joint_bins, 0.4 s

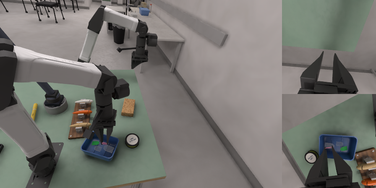R joints 33 -3 120 69 103 -51, 270 -250 84, 5 -24 -97, -99 8 -7, 18. L joints 1 23 80 76 89 1, 395 290 106, 2 -3 -100, 1 100 -3, 32. Camera 325 -536 567, 14 75 -64, 99 -9 11

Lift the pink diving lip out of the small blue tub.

166 118 141 131 143 111 57 154 109 145 125 106 115 109
